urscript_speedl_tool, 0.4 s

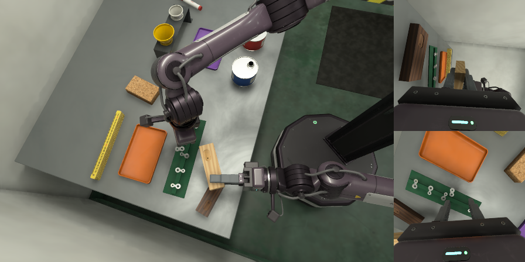R -109 677 223, -19 98 1, -26 -6 96, 44. L -9 650 85, -100 6 3, -6 -100 0, 20. Camera 764, -8 94 32, 100 9 0

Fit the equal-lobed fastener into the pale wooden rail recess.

speedl(in_tool([0.058, -0.041, 0.070, 0.09, -0.37, 0.49]), a=5) # right
rq_move(186) # right
speedl(in_tool([0.008, 0.001, -0.003, -0.11, 0.07, -0.01]), a=5) # left
rq_move(255) # left
